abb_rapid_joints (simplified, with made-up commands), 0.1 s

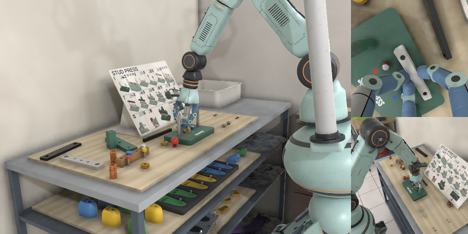R joints -5 24 117 7 21 57, 452 52 61, 17 7 -98, 51 -86 3, 6, tips 0 -7 145, 17 10 146, -6 2 145. Torso joints 249. Base. Camera -271 1203 441, 53 -81 -25, -84 -55 -3
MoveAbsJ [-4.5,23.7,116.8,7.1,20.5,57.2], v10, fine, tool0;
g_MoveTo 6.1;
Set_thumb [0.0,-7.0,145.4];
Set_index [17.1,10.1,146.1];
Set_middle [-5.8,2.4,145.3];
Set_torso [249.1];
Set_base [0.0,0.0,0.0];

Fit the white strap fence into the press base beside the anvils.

MoveAbsJ [-5.1,24.8,114.1,3.4,25.0,60.7], v150, fine, tool0;
g_MoveTo 0.0;
Set_thumb [0.0,6.5,137.8];
Set_index [-3.0,-1.7,134.8];
Set_middle [12.6,-7.8,132.3];
